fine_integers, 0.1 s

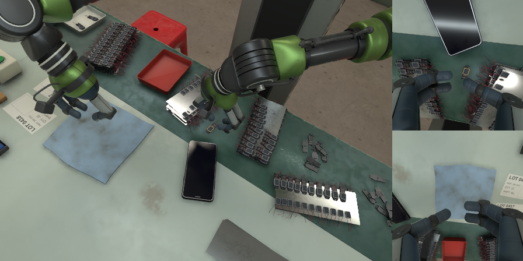R 460 -200 126, 0 0 -100, 23 -97 0, 21, tips 0 -20 130, 12 19 130, -12 18 131. L 252 14 49, -1 12 -99, 1 -99 -12, 17, tips 0 18 130, 12 -17 131, -12 -17 131. Camera 637 151 621, -49 -25 -84, -56 82 9
45979,-19985,12598,31193,3646,-67,2136,0,-1983,12955,1152,1880,13048,-1151,1846,13073,25152,1374,4920,-30183,-88,158,1732,0,1758,12961,1151,-1658,13067,-1152,-1709,13074

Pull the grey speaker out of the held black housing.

45968,-19989,12602,31193,3645,-70,2163,0,-2006,12965,1151,1859,13066,-1152,1875,13087,25083,992,4677,-30534,450,193,1781,0,1780,12972,1152,-1686,13082,-1151,-1737,13088
